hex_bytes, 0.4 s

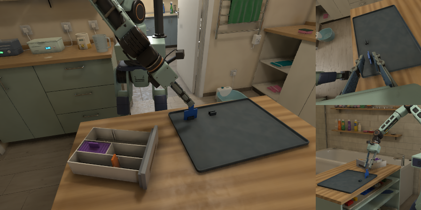R 95 328 532, 59 79 13, 23 -1 -97, 30. Base. Camera 1232, -3 55 84, 100 5 0

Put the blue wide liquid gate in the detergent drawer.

80A7F18308188137F4C85800800800
